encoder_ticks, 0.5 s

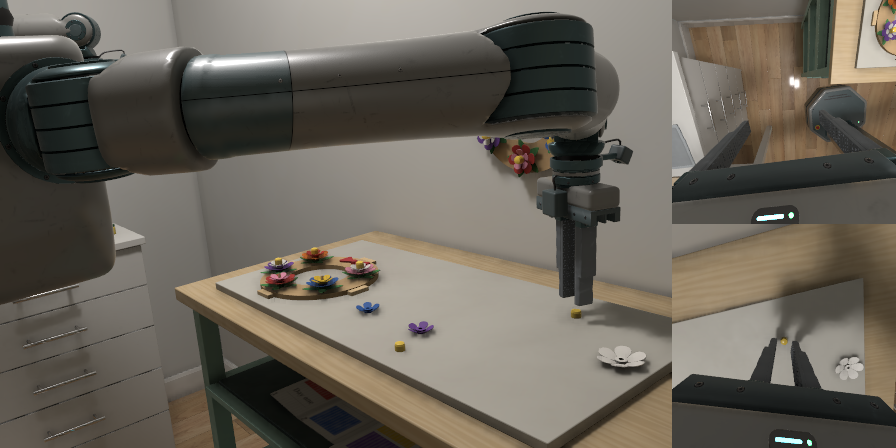R joints 92 55 -104 82 -87 78 -126, 654 -451 54, 0 0 -100, -46 -89 0, 27. L joints 17 113 -5 129 115 -86 34, 353 473 274, 0 0 -100, 0 -100 0, 128. Torso joints 682. Base. Camera -174 -881 401, 64 73 -23, 74 -67 -9
3100,2673,865,2984,1062,2939,615,27,2246,3328,1989,3516,3356,1065,2432,128,682,0,0,2048

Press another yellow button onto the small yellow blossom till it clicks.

3097,2672,864,2985,1057,2935,617,27,2246,3328,1989,3516,3356,1065,2432,128,682,0,0,2048
